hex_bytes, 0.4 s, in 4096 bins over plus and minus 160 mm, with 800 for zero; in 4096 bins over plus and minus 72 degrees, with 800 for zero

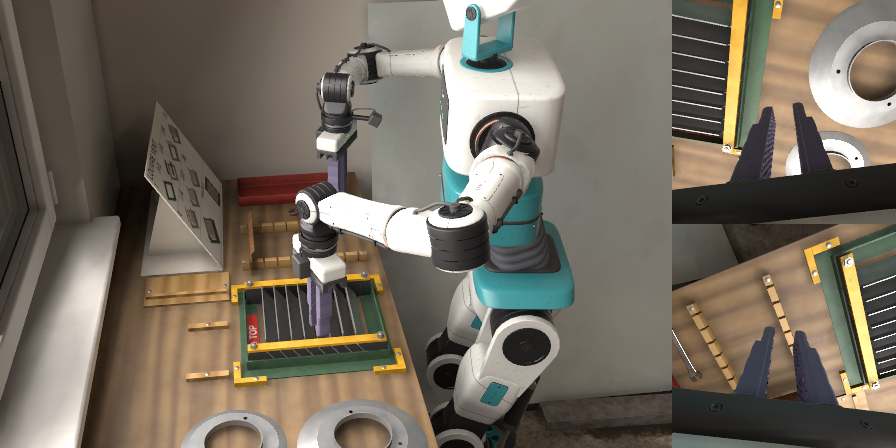R -3 944 1682, 0 100 0, -36 0 -93, 22. L -37 972 1245, -1 100 1, 44 1 -90, 22. Base. Camera 1135, 0 52 85, 100 1 0

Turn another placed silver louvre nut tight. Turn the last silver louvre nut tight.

78C79C799800800800D31A67B30683800800800D4E800800800
